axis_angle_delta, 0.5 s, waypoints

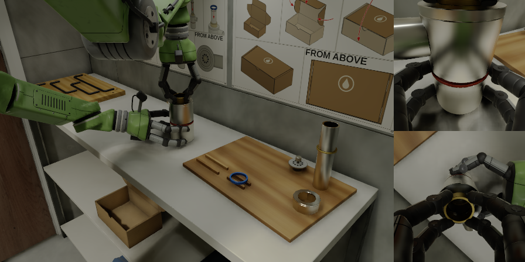R 586 -43 132, 1 0 -100, -58 82 0, 16, tips 21 -15 145, 18 17 146, -18 14 145, -18 -14 146. L 584 -42 32, 61 -75 -26, -77 -63 -1, 56, tips 19 37 146, 18 -36 146, -18 -36 146, -18 38 146. Base. Camera -93 -475 426, 78 44 -45, 48 -88 -3

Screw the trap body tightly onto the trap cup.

right position: -0.1 -0.1 0.1; rotation: 0.00 0.01 -1.00 60.2; gripper: 0.1; thumb: -0.3 2.7 -1.5; index: 0.2 -4.1 -2.6; middle: 0.2 -3.9 -2.6; ring: 0.2 4.0 -2.6
left position: 0.0 0.1 0.0; rotation: -0.75 -0.26 0.60 0.3; gripper: 4.2; thumb: 0.0 -3.3 -1.1; index: 0.2 4.7 -2.0; middle: 0.2 4.7 -1.9; ring: 0.2 -4.6 -1.8
base: 0.0 0.0 0.0
